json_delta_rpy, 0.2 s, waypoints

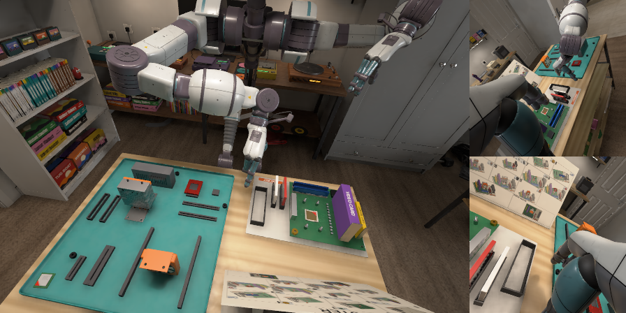R 574 81 111, 1 0 -100, 98 -21 1, 81, tips 21 -11 153, 22 126 154, 9 54 93. L 330 429 385, 0 0 -100, -77 64 0, 119, tips 21 12 152, 34 -127 155, 9 -129 155. Base. Camera 1153 62 694, -74 -7 -67, -15 99 7

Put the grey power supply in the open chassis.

{"right": {"position": {"x": -0.2, "y": -0.4, "z": -0.3}, "rotation": {"roll": 0.0, "pitch": 0.0, "yaw": 0.5}, "grip": 0.73, "thumb": {"thumb_x": 0.0, "thumb_y": -2.0, "thumb_z": 0.0}, "index": {"index_x": 8.0, "index_y": 3.0, "index_z": 0.0}, "middle": {"middle_x": -2.0, "middle_y": 16.0, "middle_z": 41.0}}, "left": {"position": {"x": 0.2, "y": 0.1, "z": 0.7}, "rotation": {"roll": -0.1, "pitch": 0.0, "yaw": -0.8}, "thumb": {"thumb_x": 0.9, "thumb_y": 0.4, "thumb_z": 0.5}, "index": {"index_x": 0.1, "index_y": -1.7, "index_z": 0.0}, "middle": {"middle_x": 0.0, "middle_y": -0.6, "middle_z": 0.0}}, "base": {"forward": 0.2, "left": 0.2, "turn_left": 0.0}}
